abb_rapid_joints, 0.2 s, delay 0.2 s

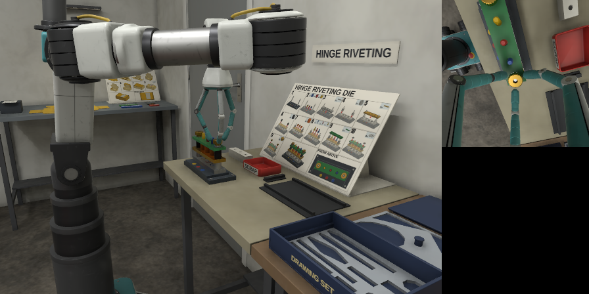R joints 98 43 -85 119 -85 96 -59, 404 -92 128, 0 0 -100, 72 -70 0, 33, tips 0 -23 199, 20 12 200, -20 11 199. Torso joints 280. Base. Camera 28 -931 356, 40 88 -27, 91 -42 0
MoveAbsJ [98.3,42.6,-84.7,119.2,-84.9,95.6,-59.0], vmax, fine, tool0;
g_MoveTo 33.3;
Set_thumb [0.0,-22.8,199.1];
Set_index [20.2,11.5,199.6];
Set_middle [-20.1,11.2,199.1];
Set_torso [280.4];
Set_base [0.0,0.0,0.0];

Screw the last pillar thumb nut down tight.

MoveAbsJ [96.6,42.7,-83.6,119.4,-86.0,96.1,-95.6], vmax, fine, tool0;
g_MoveTo 31.4;
Set_thumb [0.0,-20.9,199.6];
Set_index [17.6,10.0,199.7];
Set_middle [-18.1,10.3,199.6];
Set_base [0.0,0.1,0.0];
